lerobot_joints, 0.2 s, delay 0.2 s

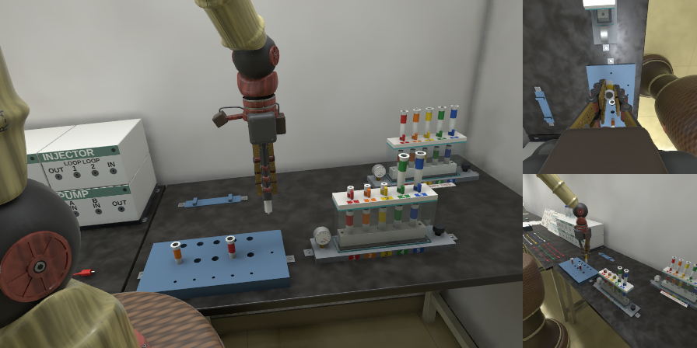R joints 48 3 34 102 1 40 58, 362 -358 997, 2 0 -100, -96 29 -2, 14. Torso joints 257. Base. Camera -278 -142 1352, 86 -28 -43, -35 -93 -9
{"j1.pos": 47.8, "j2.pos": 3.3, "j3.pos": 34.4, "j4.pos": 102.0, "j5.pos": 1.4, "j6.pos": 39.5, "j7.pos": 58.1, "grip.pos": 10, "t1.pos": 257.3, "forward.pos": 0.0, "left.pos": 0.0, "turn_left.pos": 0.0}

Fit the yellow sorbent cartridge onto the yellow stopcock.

{"j1.pos": 56.0, "j2.pos": 8.3, "j3.pos": 30.0, "j4.pos": 93.5, "j5.pos": 0.7, "j6.pos": 47.6, "j7.pos": 50.5, "grip.pos": 5, "t1.pos": 257.3, "forward.pos": -0.1, "left.pos": -0.2, "turn_left.pos": 0.0}
